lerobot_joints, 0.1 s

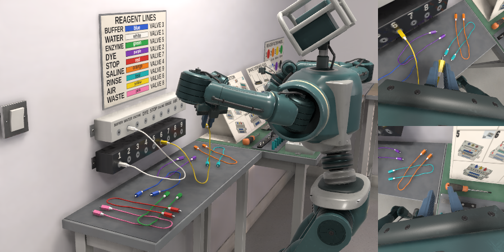R joints 78 109 -75 130 94 -55 2, 368 -396 1038, 54 20 -82, 34 -94 0, 30. L joints 109 37 -101 123 80 -56 44, 424 20 1049, 36 -41 -84, -75 -66 1, 14. Torso joints 406. Base. Camera -285 1601 1516, 43 -86 -26, -90 -45 1
{"right_j1.pos": 78.4, "right_j2.pos": 109.3, "right_j3.pos": -75.0, "right_j4.pos": 130.2, "right_j5.pos": 94.4, "right_j6.pos": -55.3, "right_j7.pos": 2.1, "right_grip.pos": 28, "left_j1.pos": 108.7, "left_j2.pos": 37.0, "left_j3.pos": -101.4, "left_j4.pos": 123.0, "left_j5.pos": 80.5, "left_j6.pos": -55.9, "left_j7.pos": 43.6, "left_grip.pos": 12, "t1.pos": 406.0, "forward.pos": 0.0, "left.pos": 0.0, "turn_left.pos": 0.0}

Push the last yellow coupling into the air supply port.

{"right_j1.pos": 78.4, "right_j2.pos": 109.3, "right_j3.pos": -75.0, "right_j4.pos": 130.2, "right_j5.pos": 94.4, "right_j6.pos": -55.3, "right_j7.pos": 2.0, "right_grip.pos": 28, "left_j1.pos": 114.1, "left_j2.pos": 31.0, "left_j3.pos": -98.5, "left_j4.pos": 117.3, "left_j5.pos": 84.5, "left_j6.pos": -61.4, "left_j7.pos": 52.3, "left_grip.pos": 0, "t1.pos": 405.9, "forward.pos": 0.2, "left.pos": 0.0, "turn_left.pos": 0.0}
